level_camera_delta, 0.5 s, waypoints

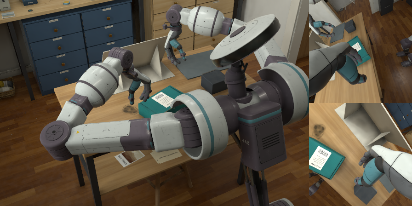R 113 1044 1699, 46 74 -49, -51 67 54, 51, tips 22 22 153, 30 94 155, 6 94 155. L -102 1035 1341, -16 97 -17, -71 -24 -66, 53, tips 22 -21 153, 30 -95 155, 6 -94 155. Base. Camera 2101, -2 62 78, 100 2 0

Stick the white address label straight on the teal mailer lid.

done
